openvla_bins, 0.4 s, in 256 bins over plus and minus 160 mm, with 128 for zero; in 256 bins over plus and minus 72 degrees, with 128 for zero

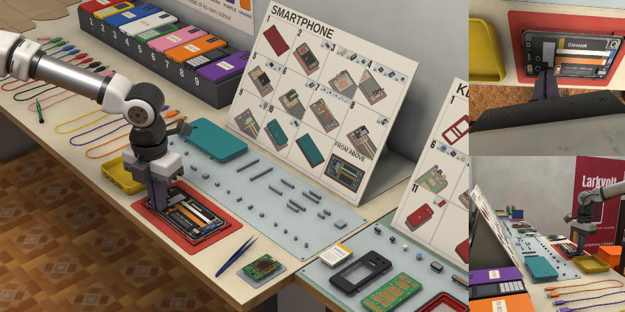R -148 91 1532, 7 82 57, 83 27 -49, 3. Camera 949, -5 -83 -56

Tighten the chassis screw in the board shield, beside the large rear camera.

131 127 127 125 87 99 19
